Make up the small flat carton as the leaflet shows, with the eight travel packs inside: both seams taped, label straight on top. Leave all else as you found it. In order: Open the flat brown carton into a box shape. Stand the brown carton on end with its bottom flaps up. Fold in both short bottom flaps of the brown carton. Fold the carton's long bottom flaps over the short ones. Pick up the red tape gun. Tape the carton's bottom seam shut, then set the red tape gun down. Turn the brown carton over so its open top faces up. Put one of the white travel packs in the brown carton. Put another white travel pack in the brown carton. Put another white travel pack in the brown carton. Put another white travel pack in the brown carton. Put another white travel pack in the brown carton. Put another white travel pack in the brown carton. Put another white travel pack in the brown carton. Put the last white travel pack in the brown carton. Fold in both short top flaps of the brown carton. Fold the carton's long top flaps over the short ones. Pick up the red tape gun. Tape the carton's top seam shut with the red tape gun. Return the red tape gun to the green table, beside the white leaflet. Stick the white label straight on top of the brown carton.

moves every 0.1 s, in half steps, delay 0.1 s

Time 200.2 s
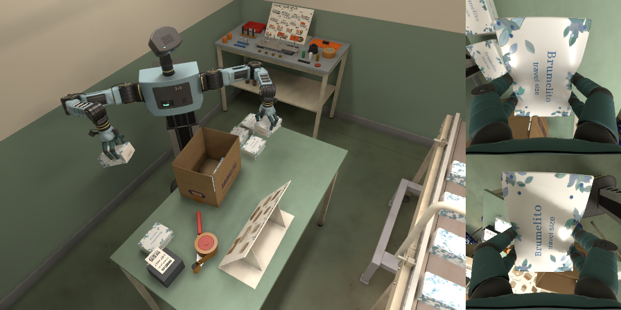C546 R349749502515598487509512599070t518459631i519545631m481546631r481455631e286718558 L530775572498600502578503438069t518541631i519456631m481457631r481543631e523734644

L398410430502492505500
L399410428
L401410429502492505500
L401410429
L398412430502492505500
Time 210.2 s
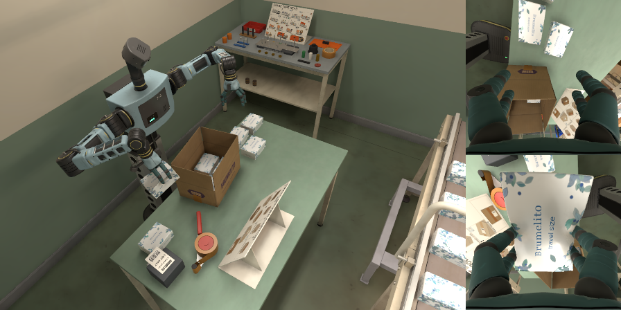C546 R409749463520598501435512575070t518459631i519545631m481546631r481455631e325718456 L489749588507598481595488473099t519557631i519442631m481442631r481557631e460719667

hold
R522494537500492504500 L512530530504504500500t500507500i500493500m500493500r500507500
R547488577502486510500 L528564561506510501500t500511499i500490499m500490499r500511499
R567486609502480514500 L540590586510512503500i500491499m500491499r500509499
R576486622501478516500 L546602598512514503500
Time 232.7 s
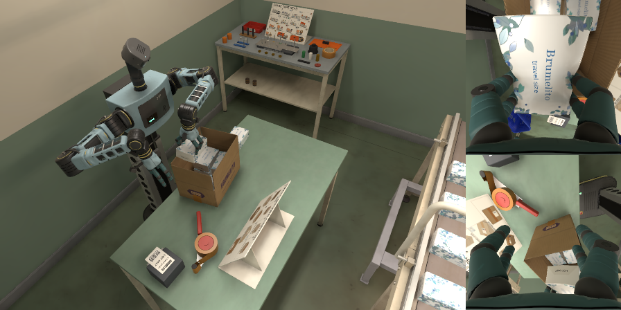C546 R409749462520598501435513575099t519442631i519557631m481557631r481442631e324718457 L436753507488599505591514460068t518541631i519457631m481456631r481543631e458702580

L489564499500504500500
L483604498500508500500
L479630497500510500500
L479638497500510500500
L477638498500510500500
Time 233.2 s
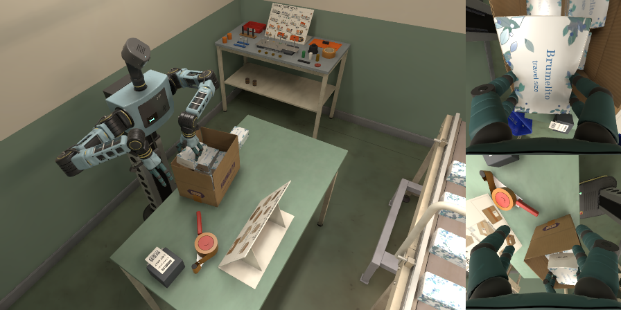C546 R409749462520598501435513575099t519442631i519557631m481557631r481442631e324718457 L434769506488599507589514456068t518541631i519457631m481456631r481543631e459711577

L479630498
L479622501
L483612503
L488604503
L490594502
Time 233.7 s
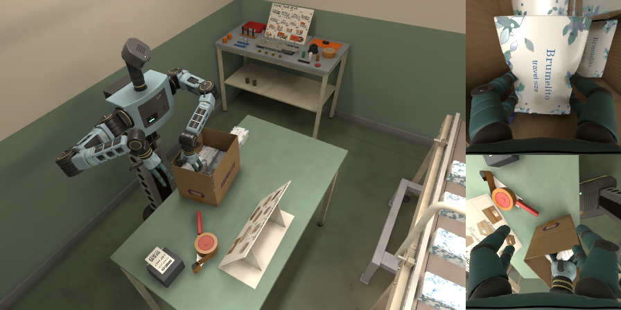C546 R409749462520598501435513575099t519442631i519557631m481557631r481442631e324718457 L430794506488599507587514453068t518541631i519457631m481456631r481543631e458722573

L494582504
L496564503t500499500i500503500m500503500r500498500
R498498504 L501544503t500507501i500495501m500496501r500505501
L504524502t500516500i500486500m500487500r500513500
L506510501t501516500i500485500m500486500r500514500
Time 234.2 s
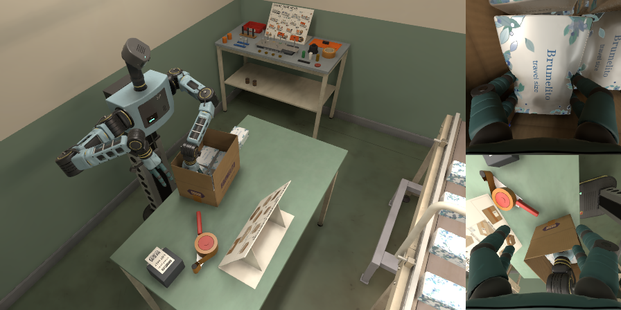C546 R409749462520598501435513575099t519442631i519557631m481557631r481442631e324718457 L429807505488599507587514453073t518544631i519455631m481454631r481546631e457728571

L507496499t501513499i500488499m500488499r500513499
L507486499t500505499i500494499m500489499r500507499
L508468502m500490498r500502499
L510446503498500499500m500491498
L513420506497498496500m500492498
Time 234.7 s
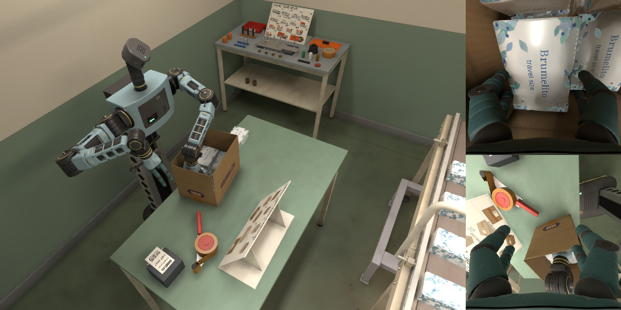C546 R409749461520598501435513575099t519442631i519557631m481557631r481442631e324718457 L431806505488599507587514453104t518560631i519440631m481441632r481560631e457727572

L517394511496496494500
L521374517495494491500
L522364519495494488500m500500499
L523358522495492488500m500504500
L524358523495492487500m500505501e505416536
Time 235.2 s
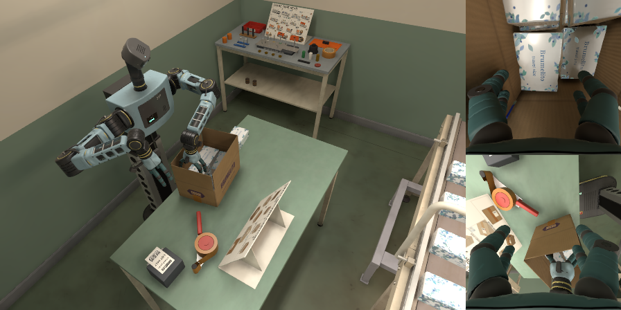C546 R408749462520598501435513575099t519442631i519557631m481557631r481442631e324718457 L434787506492600504589508455104t518560631i519440631m481435630r481560631e461717576

L529368532496492489500t500508499i500492499m500496500r500508499
L538386550496494489500
L552412572
L565438594r500503500
L575458610
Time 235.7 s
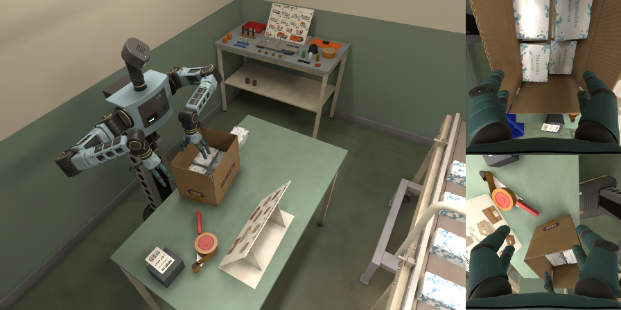C546 R408749461520598501435513575099t519442631i519557631m481557631r481442631e324718457 L441763513500600500591500459112t518568630i519433630m481433630r481567630e464702587

L579470621502502501500
L576478626
L573484629
L566492633503502499500
L566496634e509514636
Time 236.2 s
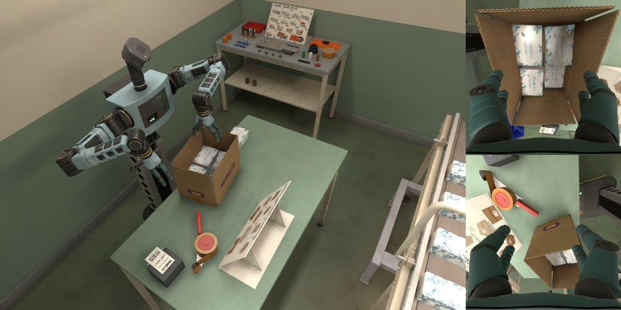C546 R409749462520598501435513575099t519442631i519557631m481557631r481442631e324718457 L456757535500600499591499459112t518568630i519432630m481432630r481568630e472701611

L563504635503502499500
L561510635
L557526628502502501500
L553548619
L548572610
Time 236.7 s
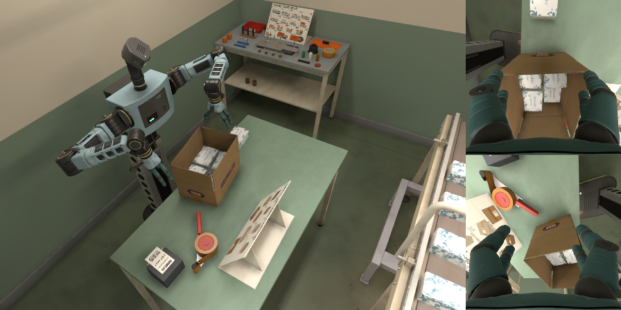C546 R409749462520598501435513575099t519442631i519557631m481557631r481442631e324718457 L470758563501600499591499457112t518568630i519432630m481432630r481568630e472708643

L545590600
L542602596
L541606594503502499500
L541608594
L541608594
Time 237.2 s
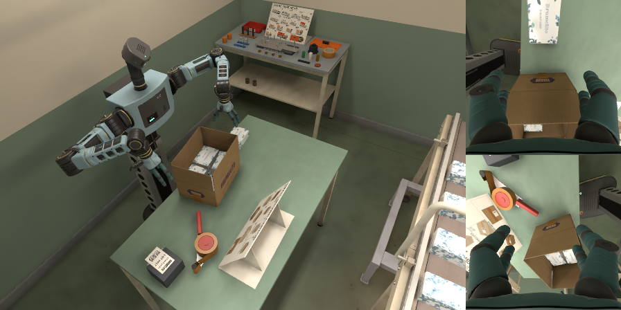C546 R409749462520598501435513575099t519442631i519557631m481557631r481442631e324718457 L479776582500600499590500457112t518568630i519432630m481432630r481568630e465719659

L542608592
L541610589
L533616574
L523626553
L511610532501502498500
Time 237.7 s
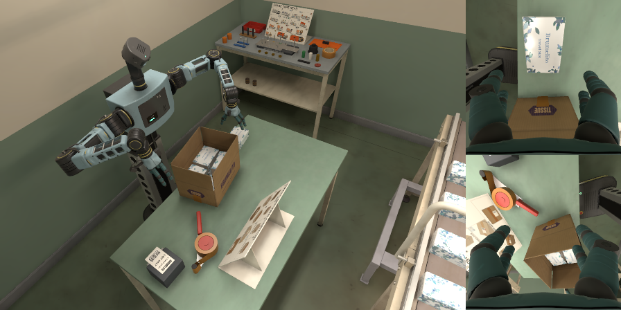C546 R409749462520598501435513575099t519442631i519557631m481557631r481442631e324718457 L487798598500600499590500456112t518568630i519432630m481432630r481568630e459726668

L506574516
L501538507
L498514504
hold
hold
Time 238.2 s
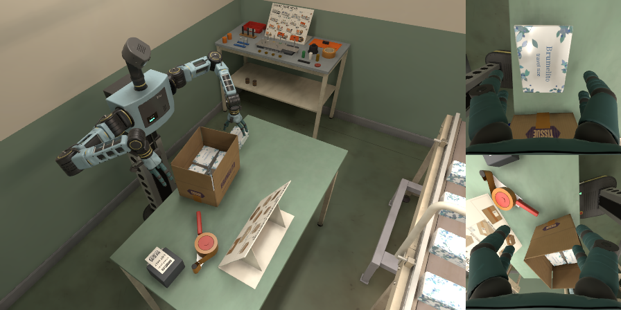C546 R409749462520598501435513575099t519442631i519557631m481557631r481442631e324718457 L488810601500600500590500456112t518568630i519432630m481432630r481568630e460728667

hold
hold
hold
L498500499
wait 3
L500530500e513498486
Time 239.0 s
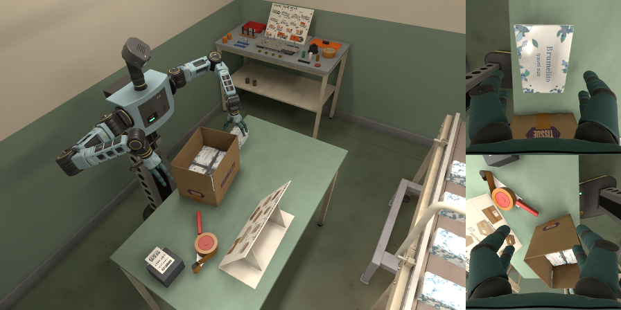C546 R409749462520598501435513575099t519442631i519557631m481557631r481442631e324718457 L488810601500600500590500456112t518568630i519432630m481432630r481568630e460728667

L501562498e524500474
L501582498e526512466
L501582498t500496501i500506501m500506501r500494501e524518469
L497560501t500490501i500512501m500512501r500488501e515518478
L497538501t500487501i500512501e508514488
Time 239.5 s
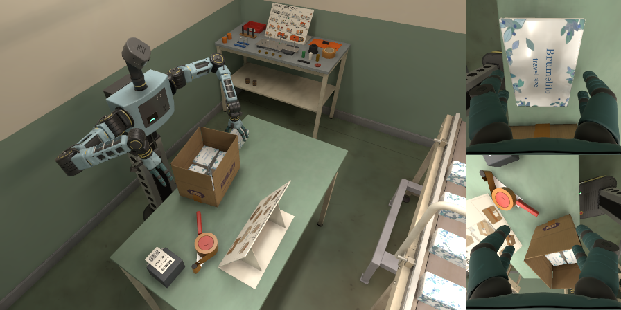C546 R409749462520598501435513575099t519442631i519557631m481557631r481442631e324718457 L488824600500600500590500456110t518564631i519437631m481437631r481563631e464730662

Lt500487500i500513500m500512500r500488500
Lt500487500i500512500m500512500r500488500
Lt500488500i500512500m500512500r500488500
Lt500494500i500505500m500505500r500495500
Lt500494500i500506500m500506500r500494500
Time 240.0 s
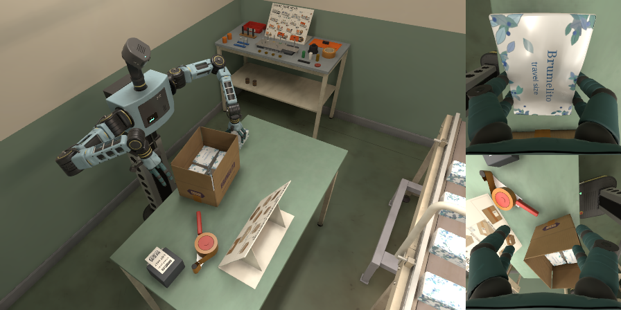C546 R409749462520598501435513575099t519442631i519557631m481557631r481442631e324718457 L488826600500600500590500456082t518548631i519450631m481449631r481550631e464731661

Li500506500m500506500r500494500
L497498501
Li500507501m500507501
Li500504501m500504501r500497501
Lt500493501i500509501m500510501r500491501
Lt500490501i500515501m500515501r500485501
L499496502t500489500i500517500m500517500r500483500
L499490502t500490500i500516500m500516500r500485500
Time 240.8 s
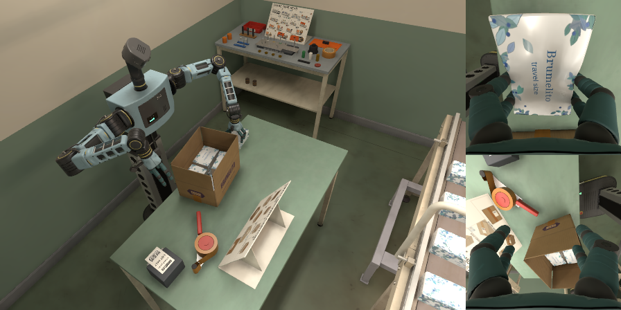C546 R409749462520598501435513575099t519442631i519557631m481557631r481442631e324718457 L488826600500600500590500456070t518542631i519455631m481454631r481544631e464731662

L497480501t500490499i500514499m500515499r500486499
L498454499t500492499i500510499m500511499r500489499
L498426499t500494499i500507499m500508499r500492499
L495396497t500495500m500507500r500494500
L493376492t500496500i500505500m500505500r500495500
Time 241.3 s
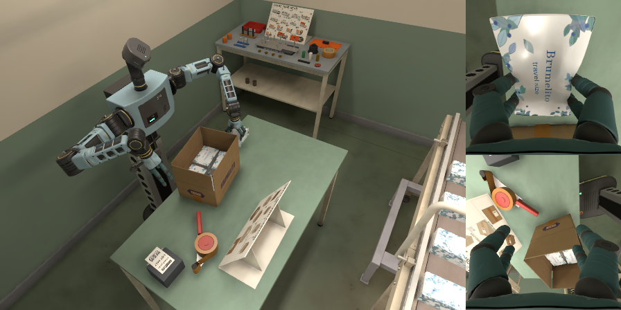C546 R409749462520598501435513575099t519442631i519557631m481557631r481442631e324718457 L488820600501600500590499456062t518538631i519460631m481459631r481540631e463730664

L484366479t500497500i500505500m500505500r500496500
L476364462500500500500i500504500m500505500r500496500
L470366452501498498500t500497500i500504500m500505500r500497500
L466368443m500505500
L465368440499500497500i500504500m500505500e525462468
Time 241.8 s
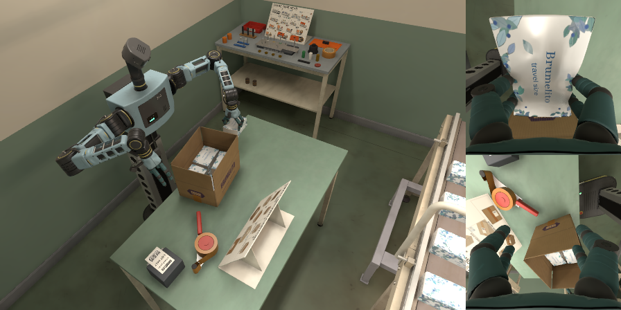C546 R409749462520598501435513575099t519442631i519557631m481557631r481442631e324718457 L485792594502600499590498456066t518540631i519457631m481456631r481542631e461725666

L463368440499500497500t500497500m500505500r500496500e528454460
L462368441m500505500e529448454
L463368440
L461368439498498499500m500505500r500496500
L461372434
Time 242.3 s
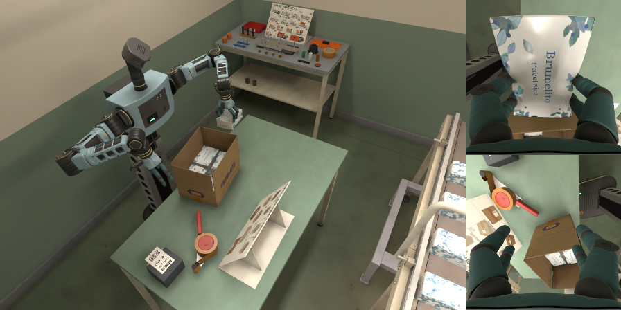C546 R409749462520598501435513575099t519442631i519557631m481557631r481442631e324718457 L479769584504600499590496457068t518540631i519456631m481456631r481543631e465718660

L460388423499500497500
L458406408499500497500
L456430389497500496500e525438390
L454450375497498496500e520442378
L454466366497498496500e511448368
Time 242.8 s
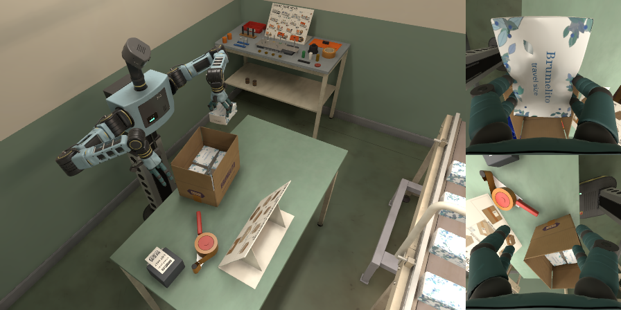C546 R409749462520598501435513575099t519442631i519557631m481557631r481442631e324718457 L471747565506600498590494457068t518540631i519456631m481455631r481543631e471704639

L453476364495498496500e502456363
L453490364
L453502364495498496500
L451516363495500496500
L451526363495500493500
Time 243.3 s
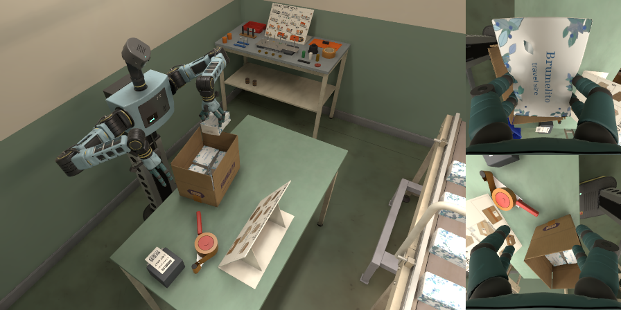C546 R409749462520598501435513575099t519442631i519557631m481557631r481442631e324718457 L463744541508600498591492459068t518540631i519456631m481455631r481543631e471698617

L451532364
L452534365494498495500
L452534365494498495500
L455532373494498495500
L467524408
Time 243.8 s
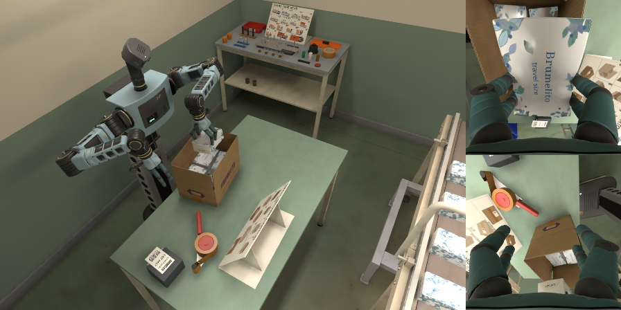C546 R409749461520598501435513575099t519442631i519557631m481557631r481442631e324718457 L454750513511599497591489459068t518540631i519456631m481455631r481543631e464698590

L481514448
hold
hold
hold
hold
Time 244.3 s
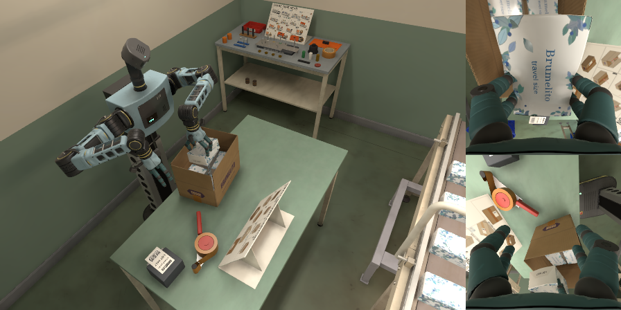C546 R408749462520598501435513575099t519442631i519557631m481557631r481442631e324718457 L450753501512599495591487460068t518540631i519456631m481455631r481543631e458701580

hold
hold
hold
hold
L504542497
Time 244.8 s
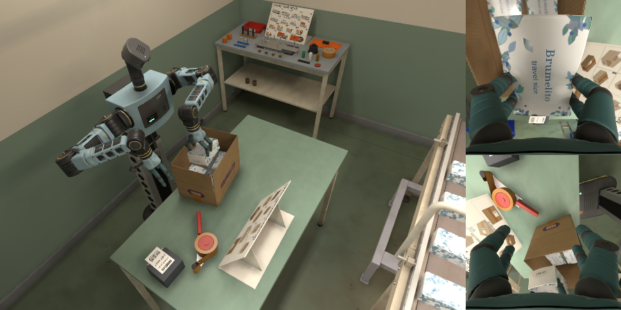C546 R408749461520598501435513575099t519442631i519557631m481557631r481442631e324718457 L450753501513599494591486460068t518540631i519456631m481455631r481543631e458701580

L504586491
L505624485
L506636483
L508638484
L507634486
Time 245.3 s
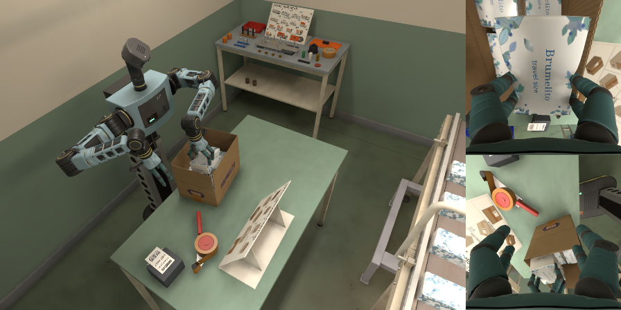C546 R409749461520598501435513575099t519442631i519557631m481557631r481442631e324718457 L451771498512599495591487460068t518540631i519456631m481455631r481543631e458711576

L506626487
L507618490
L505610494
L506600496
L503588499
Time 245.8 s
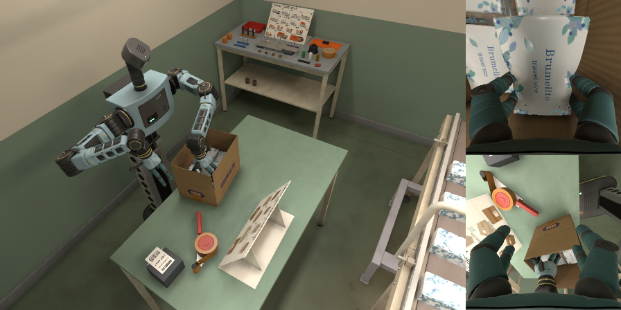C546 R408749462520598501435513575099t519442631i519557631m481557631r481442631e324718457 L453796495512599495591487460068t518540631i519456631m481455631r481543631e457723572

L502576501i500504500m500505500r500496500
L498556504t500502501i500500501m500501501r500501501
L498536504t500510501i500492501m500493501r500508501
L496518505t500515500i500488500m500489500r500513500
L496506505t500514499i500489499m500490500r500511499
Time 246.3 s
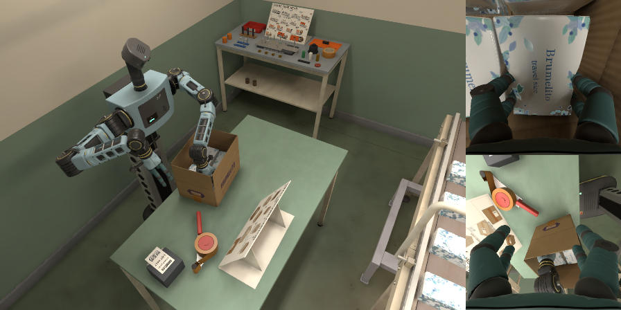C546 R409749462520598501435513575099t519442631i519557631m481557631r481442631e324718457 L453808495513599495591486460080t518547632i519451632m481450632r481549632e455729570

L496498505m500492499r500509498
L497490505m500496500
L498474504i500498500m500499500r500506499
L497456505
L492428507t501503499r500505499
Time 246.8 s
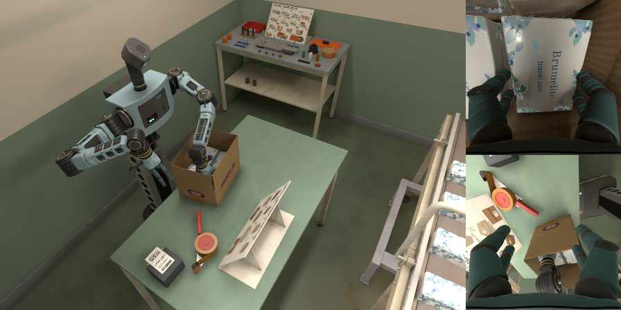C546 R408749462520598501435513575099t519442631i519557631m481557631r481442631e324718457 L452808495513599494591486460097t518556632i519443631m481442631r481556631e456729570

L488404512t501503499r500505499e508438511
L488380521503500504500e513432520
L490368529505500509500t500499500r500501500e516434526
L491360536506500514500r500497501e517436533
L496358540508500515500i500501500
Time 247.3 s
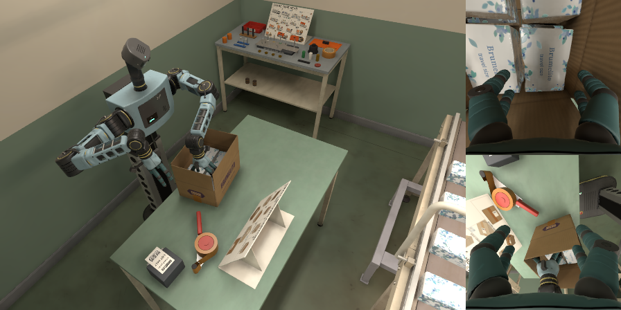C546 R408749462520598501435513575099t519442631i519557631m481557631r481442631e324718457 L451787498511599495591488460101t519559631i519442631m481442631r481561631e459715575

L501364547507500517500
L508376557508500515500
L519402579504498511500r500499500
L534428599500498504500
L548452617496496500500
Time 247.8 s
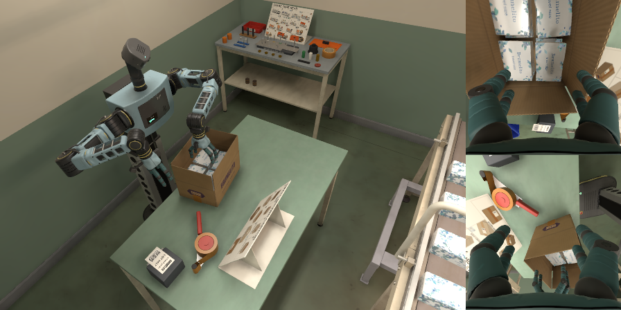C546 R408749461520598501435513575099t519442631i519557631m481557631r481442631e324718457 L452764508502600498592498460099t519558631i519443631m481442631r481558631e465705587

L557466630494496499500
L558474635494494499500
L560478636494494499500
L560478636492494498500
L560480636493494496500
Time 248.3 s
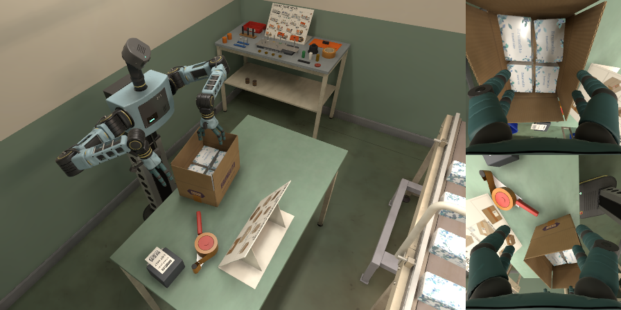C546 R409749462520598501435513575099t519442631i519557631m481557631r481442631e324718457 L463757532503600493593495464099t519558631i519443631m481442631r481557631e474704615

L560480636493494496500
L560480636495494497500
L562480637495494497500e474522641
L562480637495494497500
L560480636494496499500
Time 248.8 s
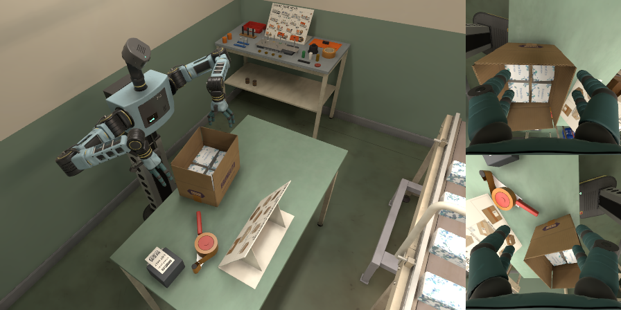C546 R409749462520598501435513575099t519442631i519557631m481557631r481442631e324718457 L476753558506599487594490468099t519558631i519443631m481442631r481557631e471708644

L560480636494496499500
L560480636493494496500
L557482630493494496500
L540486595
L521492557
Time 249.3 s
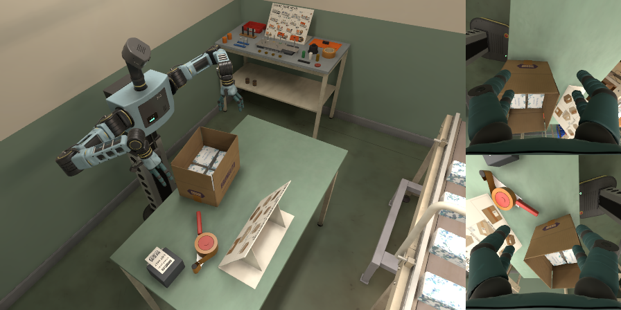C546 R409749462520598501435513575099t519442631i519557631m481557631r481442631e324718457 L488750584507598481595487472099t519558631i519443631m481442631r481557631e460717666

L508496524
hold
hold
hold
hold
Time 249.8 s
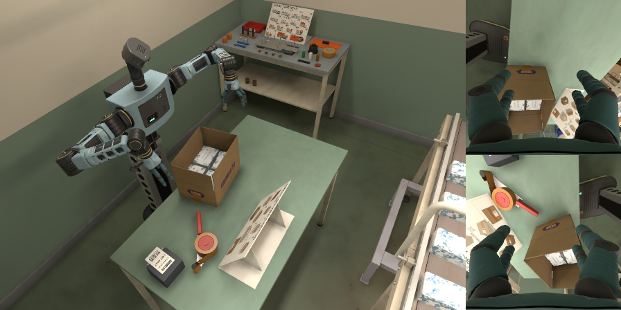C546 R409749462520598501435513575099t519442631i519557631m481557631r481442631e324718457 L490749588508598481595487473099t519558631i519443631m481442631r481557631e459718667

hold
hold
L498498504
hold
hold
L497498501
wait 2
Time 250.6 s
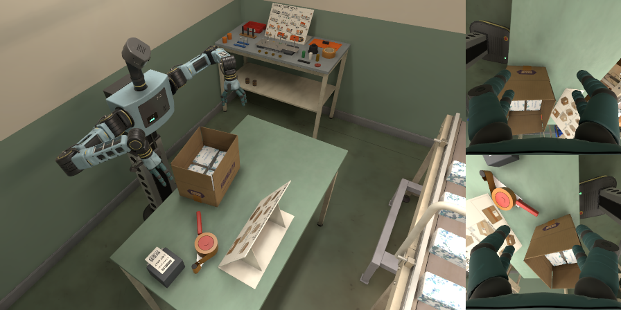C546 R409749462520598501435513575099t519442631i519557631m481557631r481442631e324718457 L490749588508598481595487473099t519558631i519443631m481442631r481557631e459718667

R505508503512496493500t500505500i500495500m500494500r500505500 L498492468486502506500t500494500i500505500m500504500r500496500
R512518503525488485500 L498488437473506514500
R519524503534484481500i500495500m500494500r500505500 L496482409462508519500t500494500i500505500m500504500r500496500
R521528502537482478500t500501500i500498500r500502500 L496482398456508521500i500503500m500504500r500496500
R521528502538482476500t500505500i500493501m500492501r500508501 L502488396454508522500t500497500i500504500
R521528503538482476500t500503500i500498500m500499500r500502500 L510500402452508521500t500493501i500510501m500509501r500491501
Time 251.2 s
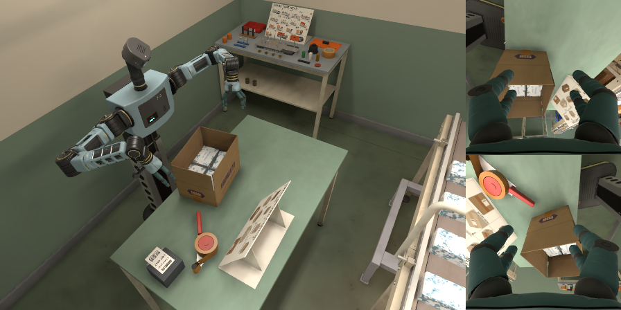C546 R412753463528594520430506571089t519447631i519552631m481551631r481447631e322721457 L489746574497593463595491471087t519551631i519448631m481447631r481552631e463717662

R521528503539482475500t500503501i500495501m500495501r500506501 L521520412452508521500t499500500i500501500m500502500r500499500e519508476
R522528504539480475500t500499500i500501500m500503500r500499500 L527540426452508521500t500502500
R522528504539480475500t500499500 L517554455452508521500
R523530502538480476500i500502499 L501560489452508521500
R522530504538482476500 L473562532452506521500
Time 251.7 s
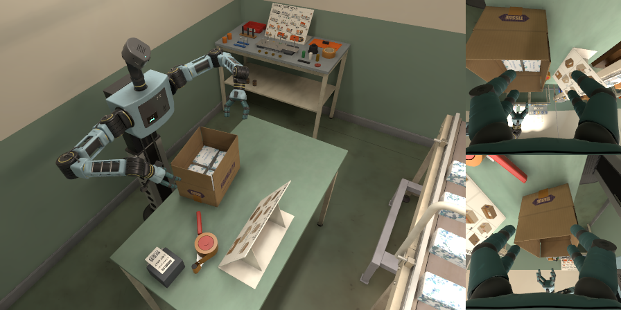C546 R417758464537579549421500561084t519449631i519550632m481550631r481451632e323723457 L492752558481575437594496466084t519551631i519451631m481450631r481550632e465721660

R522530504538482476500 L451562563452506521500
R522530506538482476500 L435560584454508522500
R524530505538482476500 L427560589454508522500
R524530505538482476500e554514489 L429566577456508521500
R527534504538482476500e563516489 L434576557462506519500
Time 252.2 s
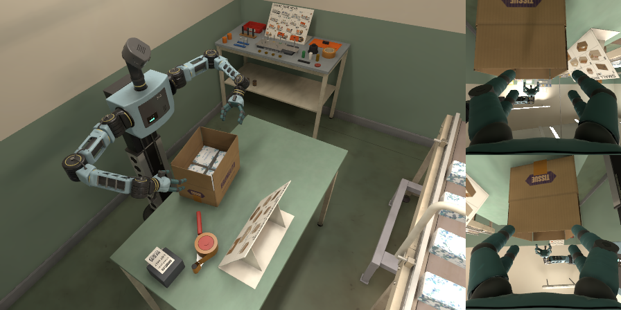C546 R422764465540557572413498550085t519449631i519550631m481551631r481450631e331726454 L482763570468549419593498462084t519551631i519450631m481450631r481551631e451728675

R526542511535484479500 L444590519473506514500
R526554519529488481500 L455598487
R525574535520492487500 L470578479
R525588545 L481546484
R516570539
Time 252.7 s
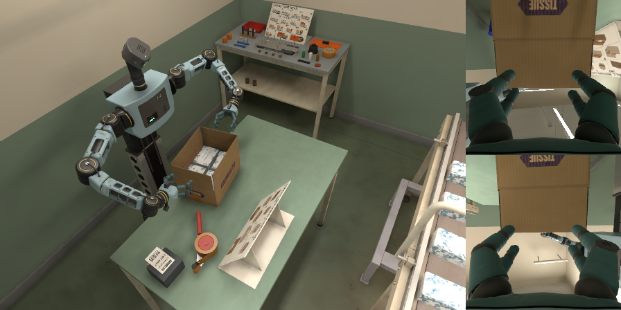C546 R427772468538536585409499541085t519449631i519550631m481551631r481450631e340730453 L473778572462534414591499460084t519551631i519450631m481450631r481551631e451729675

R507542526
hold
R497504505500500500500
R499500502 L500500500
hold
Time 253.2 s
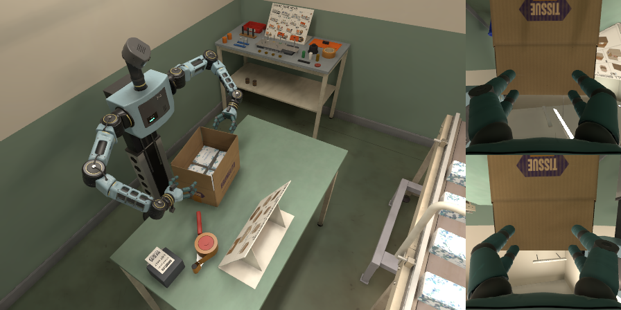C546 R429781473538534586408500540085t519449631i519550631m481551631r481450631e343733453 L472781571462534414592499460084t519551631i519450631m481450631r481551631e452730675

R500498504 L497500496
R507498526 L486498478
R518496549 L477496455503500499500
R526492561489500504500 L471492441511500496500
R525488563480500508500 L470488439520500492500
